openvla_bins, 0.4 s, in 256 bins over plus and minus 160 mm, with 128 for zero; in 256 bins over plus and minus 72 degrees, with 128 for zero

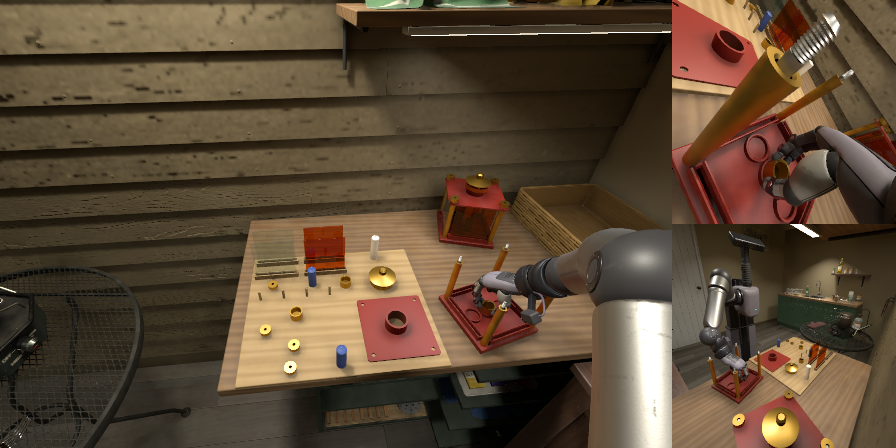R 336 184 676, 3 80 60, -56 -48 67, 20, tips 13 21 104, 20 52 105, 5 55 104, -8 36 47. Base. Camera 594, 0 -79 -61

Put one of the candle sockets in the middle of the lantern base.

128 122 124 128 128 128 17 128 127 128 129 129 129 128 129 128 128 128 128 128 128 128
